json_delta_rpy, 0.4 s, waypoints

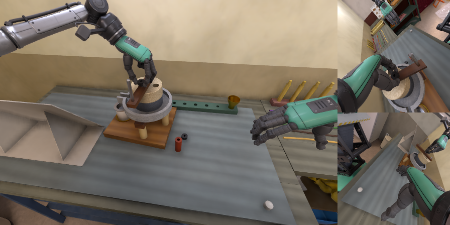R 383 -245 216, 0 0 -100, -1 100 0, 96, tips 15 -27 114, 21 120 115, 4 120 116, -13 121 113, -28 117 92. L 547 165 267, 0 1 -100, 5 100 1, 19, tips 16 -28 124, 24 -61 125, 6 -63 125, -10 -43 56, -22 -42 51. Base. Head 8 38. Camera 125 11 537, 72 11 -68, 14 -99 -1

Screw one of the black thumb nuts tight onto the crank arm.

{"right": {"position": {"x": -0.1, "y": 0.4, "z": -0.1}, "thumb": {"thumb_x": 0.0, "thumb_y": -0.8, "thumb_z": -0.6}, "index": {"index_x": 0.0, "index_y": 0.5, "index_z": 0.0}, "middle": {"middle_x": 0.0, "middle_y": 0.4, "middle_z": -0.3}, "ring": {"ring_x": -0.1, "ring_y": 0.2, "ring_z": -0.1}, "little": {"little_x": -0.2, "little_y": 0.6, "little_z": -0.3}}, "left": {"position": {"x": 1.1, "y": 1.3, "z": 0.3}, "rotation": {"roll": -0.1, "pitch": 0.4, "yaw": -6.3}, "grip": 0.25, "thumb": {"thumb_x": 0.2, "thumb_y": 2.4, "thumb_z": 0.1}, "index": {"index_x": 0.3, "index_y": -2.6, "index_z": 0.1}, "middle": {"middle_x": 0.0, "middle_y": -2.5, "middle_z": 0.0}, "ring": {"ring_x": -0.1, "ring_y": -0.2, "ring_z": -0.2}, "little": {"little_x": 0.3, "little_y": 0.0, "little_z": 0.0}}, "base": {"forward": 0.0, "left": 0.1, "turn_left": 0.0}, "head": {"pan": -0.1, "tilt": -0.1}}
